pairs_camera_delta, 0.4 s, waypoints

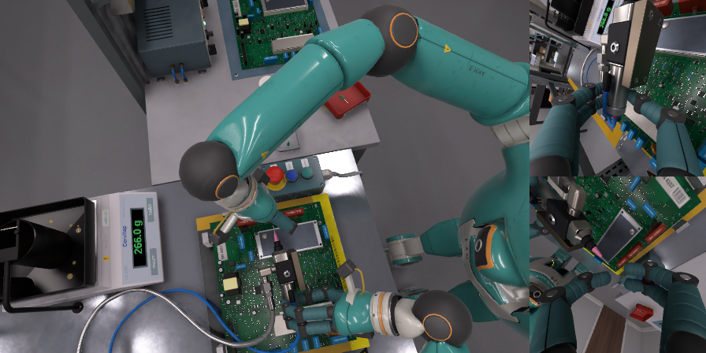R 13 72 589, 33 33 88, -77 -45 46, 16, tips 0 -17 130, 12 16 131, -12 16 131. L 54 230 574, -79 16 59, 56 -19 80, 22, tips 0 20 145, 12 -18 146, -12 -20 146. Camera 737, -3 -35 -93

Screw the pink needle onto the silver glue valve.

R: position x=+3 y=+3 z=+0 rotation rx=-15.4 ry=+6.3 rz=+5.6 grip=-1 thumb thumb_x=+0 thumb_y=+0 thumb_z=+0 index index_x=+0 index_y=-1 index_z=+0 middle middle_x=+0 middle_y=+0 middle_z=+0 | L: position x=+0 y=+0 z=-1 rotation rx=+0.2 ry=-0.2 rz=-0.5 grip=-15 thumb thumb_x=+0 thumb_y=-28 thumb_z=-14 index index_x=+0 index_y=+18 index_z=-7 middle middle_x=+0 middle_y=+25 middle_z=-12
